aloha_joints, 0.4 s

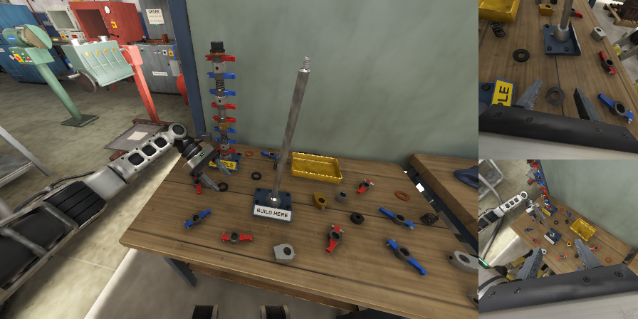R joints 152 76 -87 105 -53 103 8, 301 -299 481, 49 42 -76, 65 -76 0, 64. L joints 57 23 -54 61 103 -91 92, 480 60 37, -35 -68 -64, -89 46 0, 64. Torso joints 307. Base. Head 0 42. Camera 124 0 448, 75 0 -66, 0 -100 0
[0.987, 0.394, -0.949, 1.061, 1.803, -1.581, 1.600, 0.58, 2.658, 1.329, -1.515, 1.832, -0.918, 1.805, 0.137, 0.58, 0.307, 0.000, 0.000, 0.000, 0.000, 0.727]

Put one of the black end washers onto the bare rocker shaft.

[0.961, 0.373, -0.956, 1.009, 1.785, -1.562, 1.546, 0.58, 2.656, 1.329, -1.515, 1.831, -0.919, 1.805, 0.136, 0.58, 0.307, 0.000, 0.000, 0.000, 0.000, 0.725]
